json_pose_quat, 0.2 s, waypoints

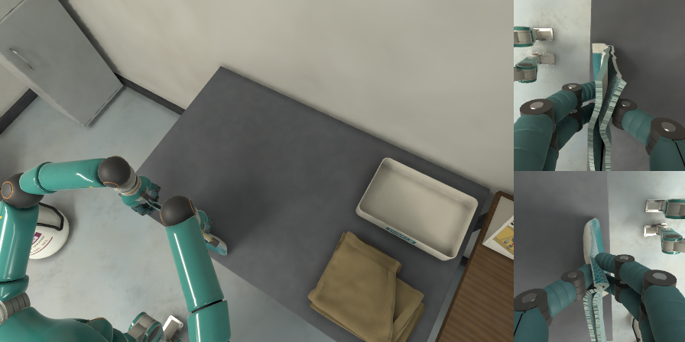R 525 -105 274, -3 1 -100, -100 1 3, 0, tips 0 -10 145, 12 4 147, -12 5 148. L 524 92 261, -4 0 -100, 100 0 -4, 0, tips 0 10 146, 12 -6 147, -12 -5 147. Base. Camera 499 -410 1170, 28 29 -92, 53 -84 -10
{"right": {"position": [0.525, -0.105, 0.274], "rotation": [0.009, 0.704, -0.710, -0.013], "gripper": 0.000, "thumb": [0.000, -0.010, 0.145], "index": [0.012, 0.004, 0.147], "middle": [-0.012, 0.005, 0.148]}, "left": {"position": [0.524, 0.092, 0.261], "rotation": [0.013, -0.706, -0.708, 0.012], "gripper": 0.000, "thumb": [0.000, 0.010, 0.146], "index": [0.012, -0.006, 0.147], "middle": [-0.012, -0.005, 0.147]}, "base": [0.000, 0.000, 0.000]}

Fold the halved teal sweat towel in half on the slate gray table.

{"right": {"position": [0.538, -0.107, 0.263], "rotation": [0.023, 0.702, -0.711, -0.022], "thumb": [0.000, 0.021, 0.125], "index": [0.012, -0.020, 0.133], "middle": [-0.012, -0.022, 0.132]}, "left": {"position": [0.536, 0.094, 0.250], "rotation": [0.025, -0.706, -0.708, 0.022], "thumb": [0.000, -0.022, 0.126], "index": [0.012, 0.019, 0.133], "middle": [-0.012, 0.021, 0.132]}}
